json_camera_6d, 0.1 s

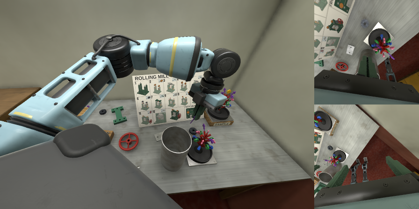R 461 29 174, 0 75 66, 81 39 -44, 110. L 157 47 422, -13 79 59, 49 57 -66, 3. Base. Head 36 41. Camera 521, 0 -75 -66
{"right": {"position": [0.461, 0.029, 0.174], "rotation": [0.588, -0.534, 0.608, 0.809, 0.386, -0.443], "gripper": 0.110}, "left": {"position": [0.157, 0.047, 0.422], "rotation": [0.860, -0.208, 0.466, 0.494, 0.570, -0.657], "gripper": 0.003}, "base": [0.000, 0.000, 0.000], "head": [0.630, 0.717]}

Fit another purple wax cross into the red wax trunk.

{"right": {"position": [0.462, 0.030, 0.174], "rotation": [0.588, -0.533, 0.608, 0.809, 0.386, -0.443], "gripper": 0.110}, "left": {"position": [0.217, 0.058, 0.404], "rotation": [0.936, -0.043, 0.350, 0.299, 0.623, -0.723], "gripper": 0.000}, "base": [0.000, 0.000, 0.000], "head": [0.630, 0.717]}
